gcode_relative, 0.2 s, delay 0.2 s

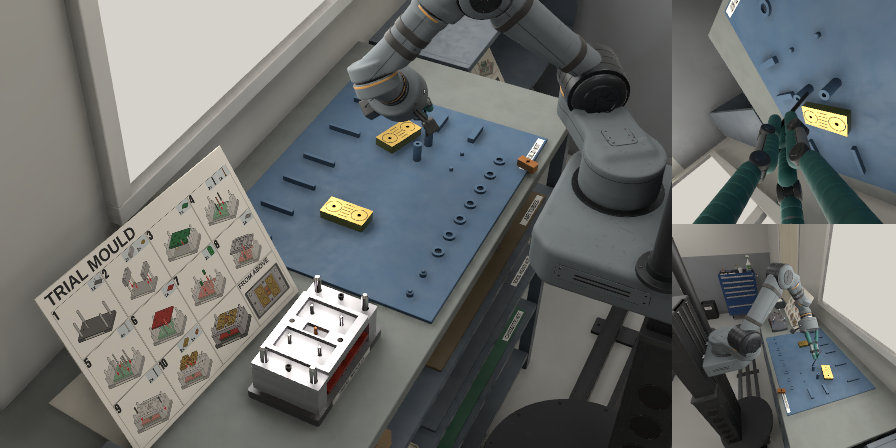R 472 -145 126, -4 -72 -70, -25 68 -69, 7. Base. Camera -127 1411 1331, 34 -66 -67, -89 -45 -1

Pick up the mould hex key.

G91 G1 X1.4 Y4.5 Z-8.6 A-1.9 B-3.2 C-1.4 S0.3
